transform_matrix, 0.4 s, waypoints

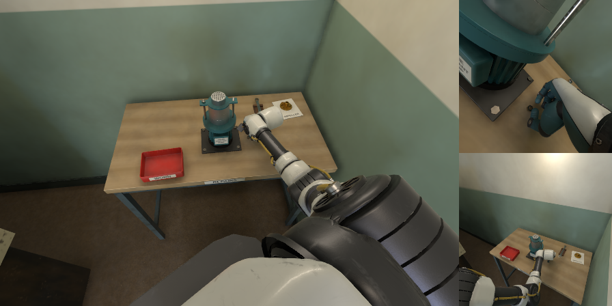R 501 -486 15, 0 0 -100, 97 -26 1, 3, tips 18 34 104, 19 60 105, 7 43 73, -10 40 65, -22 39 59. Base. Head -36 54. Camera 54 -49 732, 47 -35 -81, -59 -81 0
matrix: 0.257 0.966 0.005 0.501 0.967 -0.257 -0.002 -0.486 -0.001 0.005 -1.000 0.015; gripper: 0.003; thumb: 0.018 0.034 0.104; index: 0.019 0.060 0.105; middle: 0.007 0.043 0.073; ring: -0.010 0.040 0.065; little: -0.022 0.039 0.059
base: 0.000 0.000 0.000
head: -0.630 0.934

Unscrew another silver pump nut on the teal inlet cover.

matrix: 0.273 0.962 -0.015 0.503 0.961 -0.274 -0.046 -0.482 -0.048 -0.002 -0.999 0.108; gripper: 0.002; thumb: 0.018 0.031 0.106; index: 0.018 0.063 0.107; middle: 0.007 0.043 0.075; ring: -0.010 0.040 0.066
